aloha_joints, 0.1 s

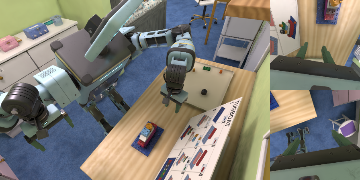R joints 48 101 25 131 125 -109 48, 301 -379 224, 0 0 -100, 0 -100 0, 110. L joints 141 20 -96 91 -75 89 -25, 529 59 116, 0 -1 -100, -100 7 0, 48. Torso joints 282. Base. Camera 743 -357 718, -52 47 -71, 75 66 -11
[2.457, 0.353, -1.673, 1.582, -1.303, 1.553, -0.431, 0.43, 0.834, 1.771, 0.431, 2.289, 2.183, -1.902, 0.845, 1.00, 0.282, 0.000, 0.000, 0.000]

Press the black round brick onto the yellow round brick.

[2.432, 0.481, -1.684, 1.627, -1.340, 1.563, -0.565, 0.43, 0.834, 1.773, 0.431, 2.289, 2.183, -1.902, 0.845, 1.00, 0.282, 0.000, 0.000, 0.000]
